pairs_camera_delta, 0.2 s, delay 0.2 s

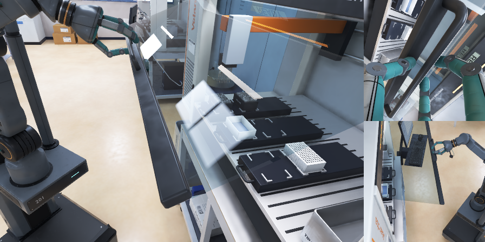R -142 -222 618, 85 27 45, 46 -80 -38, 35, tips 0 -24 146, 22 13 146, -23 13 147. Camera 562, 6 -84 -53

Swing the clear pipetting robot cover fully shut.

position x=+33 y=+75 z=+60 rotation rx=-0.4 ry=-0.7 rz=+0.9 grip=+2 thumb thumb_x=+0 thumb_y=-3 thumb_z=+1 index index_x=+0 index_y=+1 index_z=+1 middle middle_x=+0 middle_y=+0 middle_z=+0
